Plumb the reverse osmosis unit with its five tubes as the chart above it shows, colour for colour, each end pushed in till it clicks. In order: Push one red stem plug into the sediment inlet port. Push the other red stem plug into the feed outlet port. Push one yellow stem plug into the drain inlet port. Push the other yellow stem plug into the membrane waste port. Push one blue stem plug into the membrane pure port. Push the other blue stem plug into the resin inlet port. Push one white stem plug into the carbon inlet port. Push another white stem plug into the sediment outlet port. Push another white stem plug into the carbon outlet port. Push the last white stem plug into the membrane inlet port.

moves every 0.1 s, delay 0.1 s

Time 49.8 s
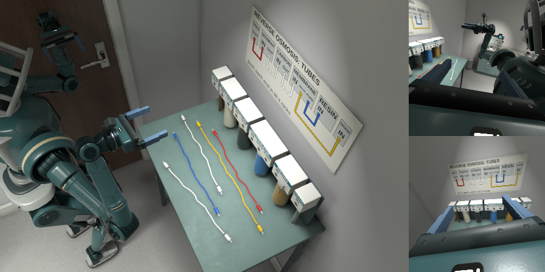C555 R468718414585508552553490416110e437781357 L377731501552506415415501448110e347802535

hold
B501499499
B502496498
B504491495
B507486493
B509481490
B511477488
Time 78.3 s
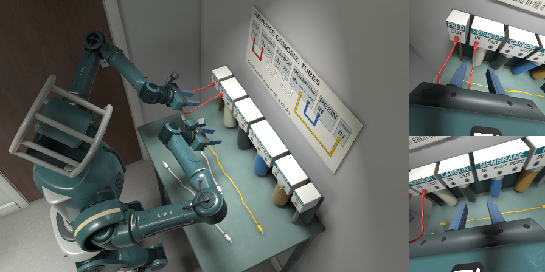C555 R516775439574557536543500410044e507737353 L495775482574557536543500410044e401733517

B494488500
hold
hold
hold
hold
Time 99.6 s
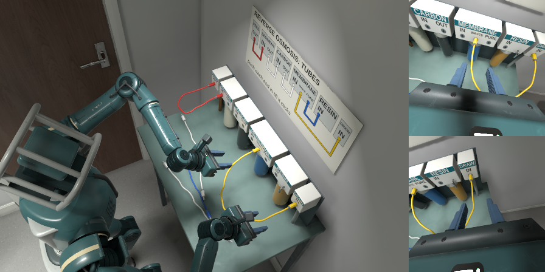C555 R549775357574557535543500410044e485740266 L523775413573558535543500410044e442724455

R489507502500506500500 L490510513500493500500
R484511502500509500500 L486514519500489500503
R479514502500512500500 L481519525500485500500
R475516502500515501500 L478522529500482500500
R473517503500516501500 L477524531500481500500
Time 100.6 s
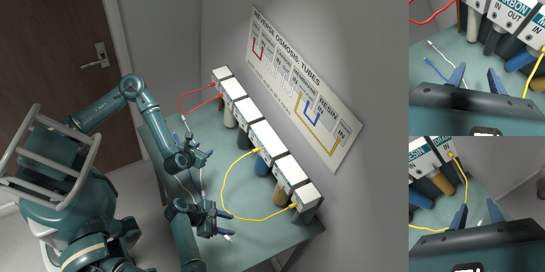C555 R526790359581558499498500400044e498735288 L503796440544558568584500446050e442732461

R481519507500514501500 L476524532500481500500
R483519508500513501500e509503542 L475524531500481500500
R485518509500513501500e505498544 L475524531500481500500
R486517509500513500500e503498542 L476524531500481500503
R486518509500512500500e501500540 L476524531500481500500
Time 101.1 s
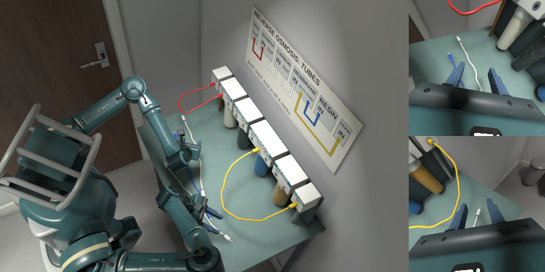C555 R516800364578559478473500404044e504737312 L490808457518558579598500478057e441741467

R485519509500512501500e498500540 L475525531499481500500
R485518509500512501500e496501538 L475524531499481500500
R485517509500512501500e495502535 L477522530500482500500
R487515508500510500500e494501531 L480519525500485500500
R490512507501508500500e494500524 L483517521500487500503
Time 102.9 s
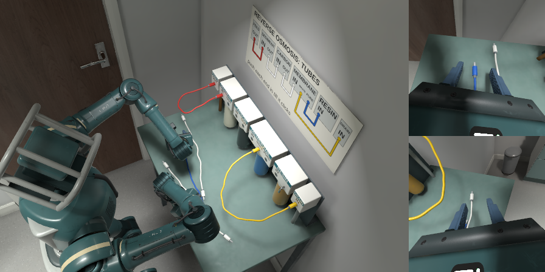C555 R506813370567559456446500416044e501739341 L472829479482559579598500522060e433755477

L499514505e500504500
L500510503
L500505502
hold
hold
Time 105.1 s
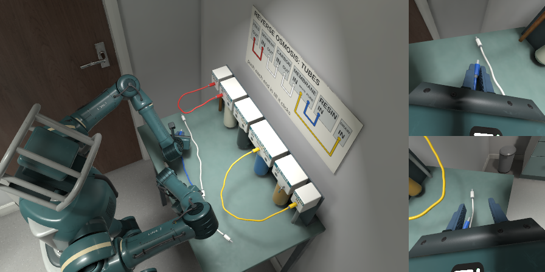C555 R506816374563559450438500422052e500741346 L478830481513558580599501484012e430751480

R501515525500516500500e488516529 L512496499500519500500
R501514524500516500503 L512496499500519500500
R501512521501514500500 L511496499500519500500
R501510517501511500500 L510496499500517500500e484497510
R501507512500508499500 L507497499500512500500e486501509
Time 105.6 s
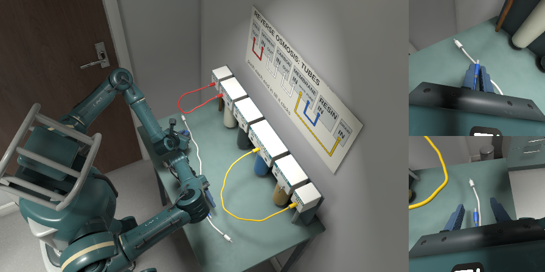C555 R507823386546559434418500443059e494750360 L484827480540559570587500450012e423748485

R500504507500505499500 L505498499500508500500e489505507
R500502503 L502499500500504500500
R500501501
hold
hold
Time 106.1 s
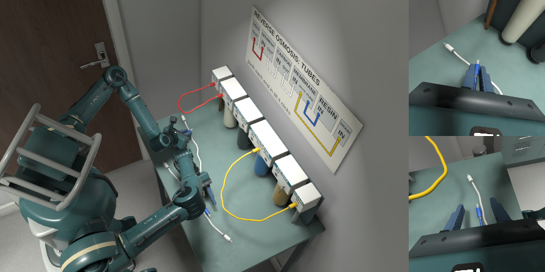C555 R507825390541559430414500450059e492754364 L487826480549559564579500439012e418749489

R501504502500499501462
R501509503500497501500
R500514504500496500500
R500517504500496500500
R501515502
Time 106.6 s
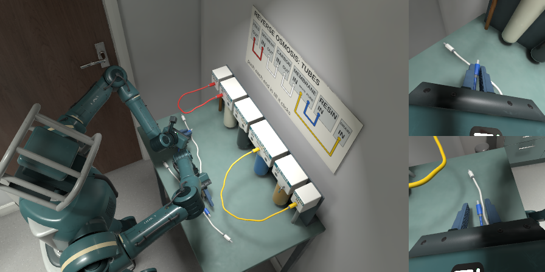C555 R507829391544559432416500446032e491756365 L487826480549559564579500439012e418749489

R502509500
R503504501
R504502503
R505501504
R505502503
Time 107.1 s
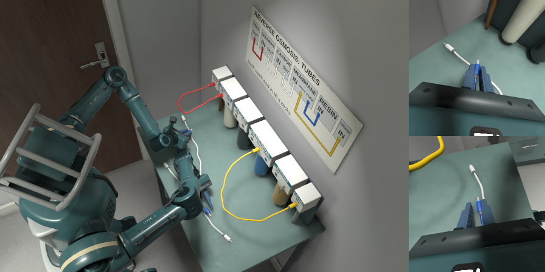C555 R508833392544559432416500445022e490760366 L486826480549559564579500439012e418749489

R504505502
R502507501
R501508501501499500478
hold
hold
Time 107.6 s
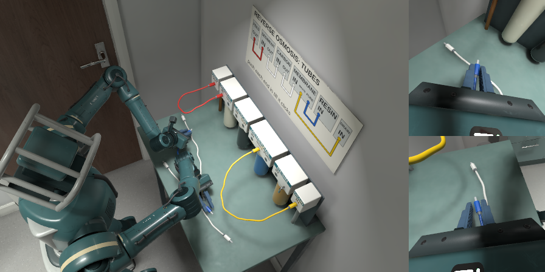C555 R509834393544559432417499445016e489761367 L486826480549559564579500439012e418749489

hold
R502503500 L501500500
R502500499 L502498499
R502495498501499500500 L504494498500501500500
R504487493501496500500 L508487492500502500500
R505478489501492500500 L513480486500503500500
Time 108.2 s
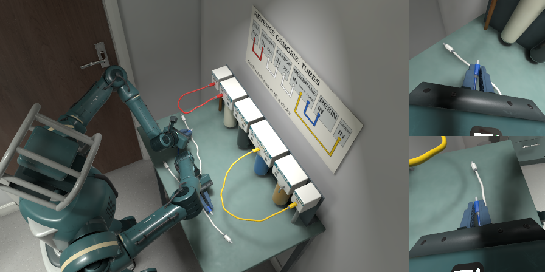C555 R509833393545559433417499444012e490760366 L487825479550558564579500439012e418748488

R507472483500489500500 L520473478500504500500
R509468479500486500500 L526468472500506500500e515481487
R510467477500484500500 L529465468500507500500e516478485
R509467476500483500500 L529465468499507500500e516480483
R509466476499483500500 L530465468499507500500
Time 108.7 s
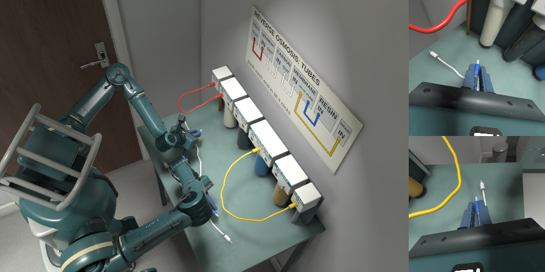C555 R514819384559560446432500427012e497743353 L498811467555558560573500432012e424740483

R510466476499483500500 L530465468500507500500
R510466475500483500500 L530464467500507500500
R510467475500483499500 L530464467500508500500
R510467476500483499500 L529465468500508500500e513484479
R511468478500484500500 L529467468500507499500e513484477
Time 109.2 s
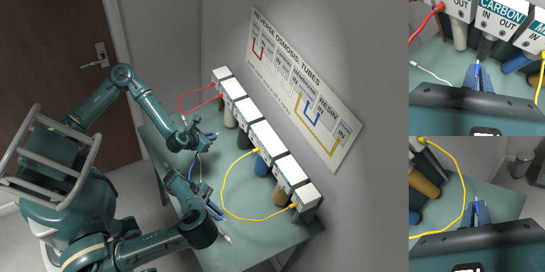C555 R519800370573560467459500409012e499725330 L514792450562559551564500423012e432732473

R515471482500483500500 L528471469499506499500
R521475488500482500500 L526477470499506500500
R530480497500482500500e496510447 L524487473500506500500
R537485504500482500500e501525452 L522495474500505500500
R542490508500481499500e501528461 L521501476500504500500
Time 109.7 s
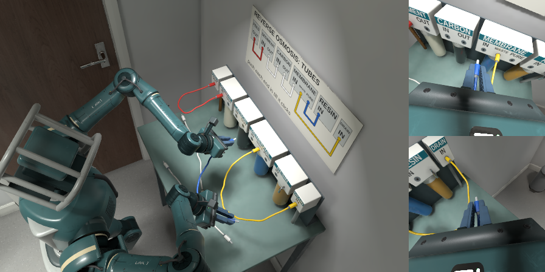C555 R529785363580560493491501400012e495719300 L529778433568559543554500416012e440727461

R544491511500481499500e499524470 L520503477500504500500
R546492513500480499500e498517478 L520504476500505500500
R546492514500480500500 L520506476500504500500
R542493512500482500500 L520506479500504499500
R537493511501484500500 L519508482500503499500
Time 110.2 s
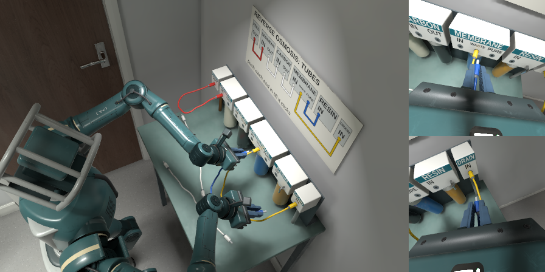C555 R552781368578560520525500403012e495730286 L540780420571560538548500412012e447731450

R528495509501488500500 L518510488500502500500
R518496506500492500500e501499503 L516513494500502500500
R509498504500496499500e500497503 L512513500
L508511503
R501501501 L505505502
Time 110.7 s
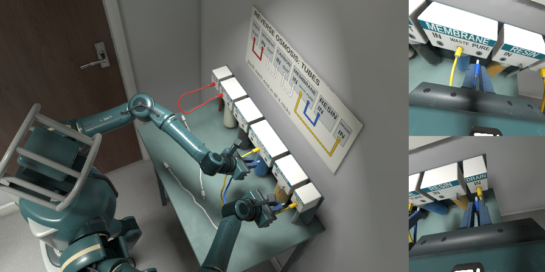C555 R566778372573559535543500410012e495731285 L549786415572559535544500410012e452737443

R501500501 L503502501
R501500501500500501500
R501500501 L501500501
hold
hold
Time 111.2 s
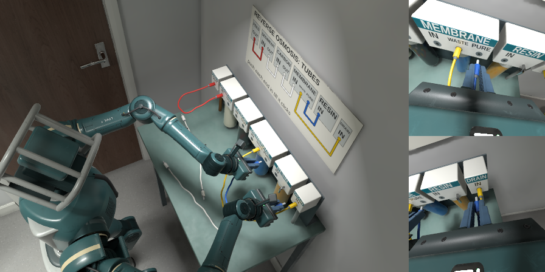C555 R566778372572560535543500410012e495731286 L551787415573559535544500410012e453739442

hold
L502500502500501500500
L505500504
L507500504500502500500
L507500503
L506499504500501500500
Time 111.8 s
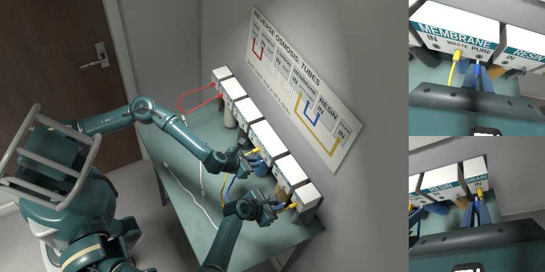C555 R566778372572560535543500410012e495731286 L552787416573559534542500409012e453740442

L506499503
L507500503
L507500503
L507500504
L508500505500500500500
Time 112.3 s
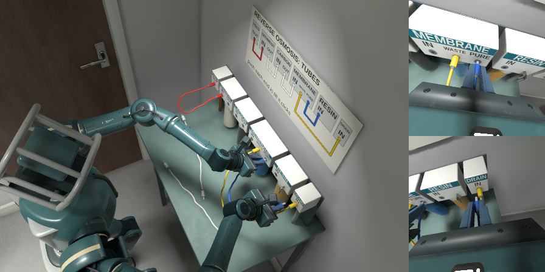C555 R566778372572560535543500410012e495731286 L556787418573560533541500409012e453741441

L509500505
L511500506
L512500507
L512500507
L510499506
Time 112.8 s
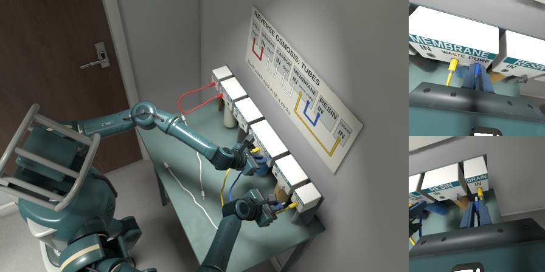C555 R566778372572559535543500410012e495731286 L558787419572561533542500409012e454743439

hold
L506499504
L502499502
L500499501
L499499500
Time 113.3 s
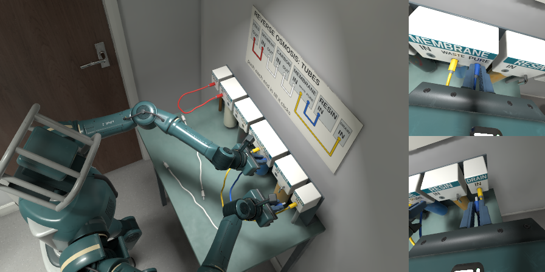C555 R566778372572560535543500410012e495731286 L558787419572561533542500409012e454742439

hold
hold
L499499500500500500515
hold
hold
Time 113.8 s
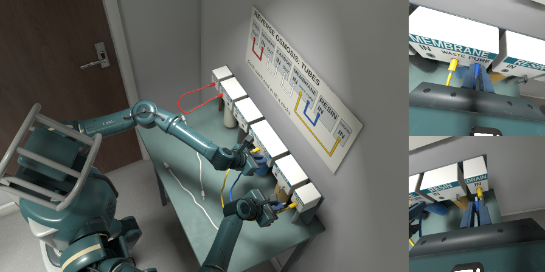C555 R567779372572560535543500410012e495731286 L558787419573560533541500409012e454742440

hold
L500500500
L498497499
R499500502 L495493498
R496500507 L490488498
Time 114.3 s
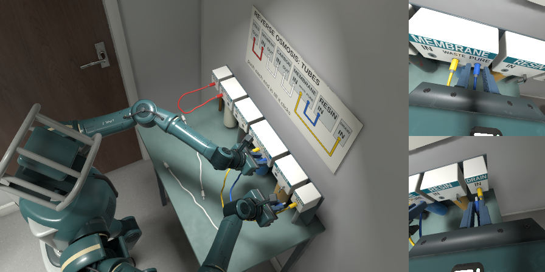C555 R566778372572560535543500410012e495731286 L557786419573560533541500409027e454742440

R493501516500499500500 L484484500500500500504
R487502529 L476483508500499499500e487477521
R482503540500499500500 L468485516500499499508
R479504546e510495537 L461489524
R482505544500499500500e508495538 L457492528501499500505
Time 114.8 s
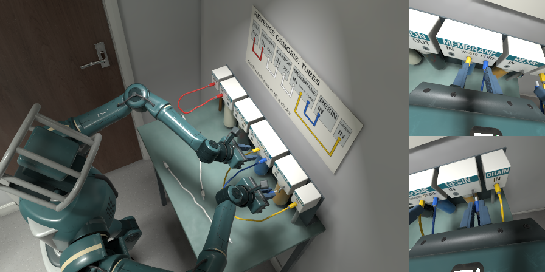C555 R560780386572560536544500410012e498729295 L544778423574559534542499409036e448732450

R490508535e506499532 L457493529501499499500
R498512524500499500500 L460493527
R505514513 L469495521500499500500
R507512507 L479496515
R506507503 L489499508
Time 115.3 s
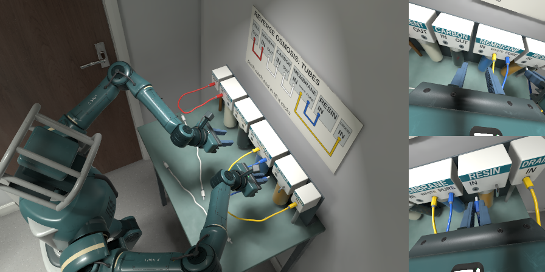C555 R557784400571560537545500411012e502730310 L525774435574557535543500410042e433725469

R504502501 L496500503500499500503
hold
R501500500
hold
hold
hold
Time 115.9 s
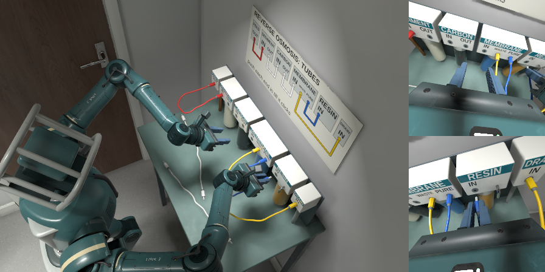C555 R559786401571560537546500411012e502731311 L523774438574557536544500410045e431725471

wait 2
R502500501
R504500502
R505500503
R505499503500501500500
R505499503
